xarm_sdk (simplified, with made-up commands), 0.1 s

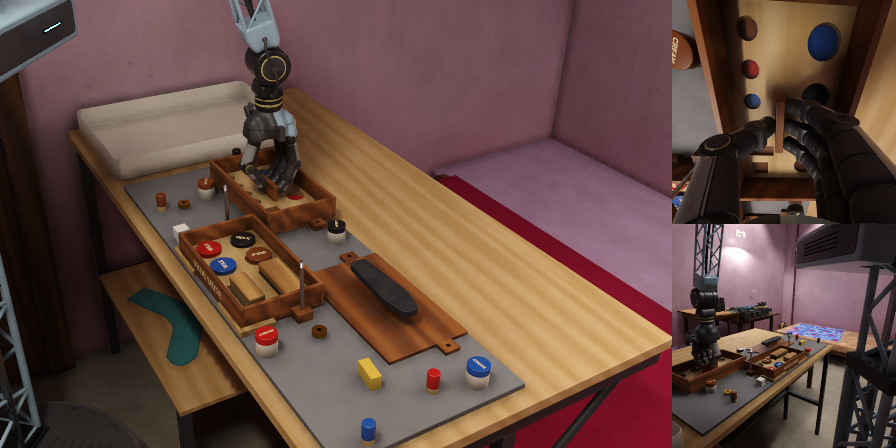R 437 516 65, -1 0 -100, 73 68 -1, 6, tips 0 -21 175, 30 8 178, 0 8 178, -30 9 177. Camera 889 -1025 891, -16 85 -51, 98 20 2
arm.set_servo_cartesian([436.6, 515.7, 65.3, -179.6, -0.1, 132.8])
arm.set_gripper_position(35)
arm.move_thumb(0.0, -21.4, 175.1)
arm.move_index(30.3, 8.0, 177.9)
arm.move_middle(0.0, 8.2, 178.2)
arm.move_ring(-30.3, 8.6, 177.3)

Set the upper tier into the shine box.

arm.set_servo_cartesian([436.7, 516.1, 92.0, -179.6, -0.1, 132.9])
arm.set_gripper_position(0)
arm.move_thumb(0.0, -2.5, 167.3)
arm.move_index(30.3, -4.5, 172.9)
arm.move_middle(0.0, -4.5, 173.1)
arm.move_ring(-30.3, -0.5, 173.5)
